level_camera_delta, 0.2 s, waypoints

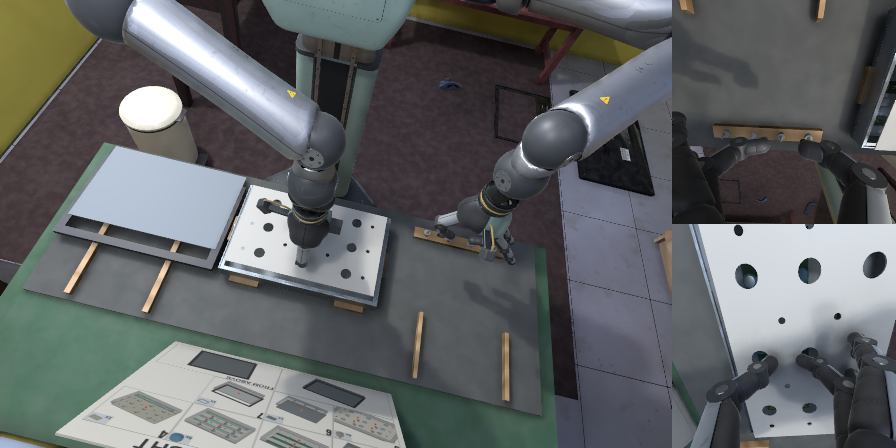R 16 696 314, 0 100 0, 22 0 98, 19, tips 0 -16 145, 23 77 145, 0 21 147, -23 78 145. L 327 665 332, 1 100 0, -97 0 24, 28, tips 0 24 129, 23 -102 129, 0 -22 131, -23 -101 131. Base. Camera 1608, 9 88 47, 99 -11 0

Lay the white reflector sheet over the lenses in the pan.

R499510496500500500485t500521490i500500500m500468485r500500500 L499500501499500501501t500500501i500500500m500500500r500498498 B500500500
